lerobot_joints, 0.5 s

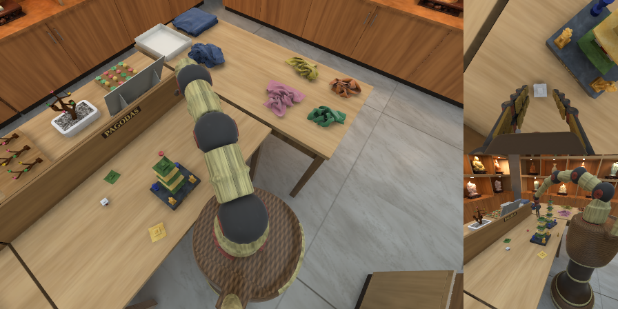R joints 44 66 19 46 -9 53 117, 549 -558 845, -13 -5 -99, -41 91 1, 56. Torso joints 358. Base. Camera 8 123 1833, 21 -45 -87, -90 -43 0
{"j1.pos": 44.5, "j2.pos": 65.6, "j3.pos": 18.7, "j4.pos": 46.1, "j5.pos": -9.2, "j6.pos": 53.1, "j7.pos": 117.1, "grip.pos": 42, "t1.pos": 357.6, "forward.pos": 0.0, "left.pos": 0.0, "turn_left.pos": 0.0}

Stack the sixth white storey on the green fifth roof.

{"j1.pos": 44.6, "j2.pos": 68.9, "j3.pos": 18.2, "j4.pos": 43.9, "j5.pos": -9.3, "j6.pos": 52.7, "j7.pos": 117.0, "grip.pos": 42, "t1.pos": 357.5, "forward.pos": 0.1, "left.pos": 0.1, "turn_left.pos": 0.0}
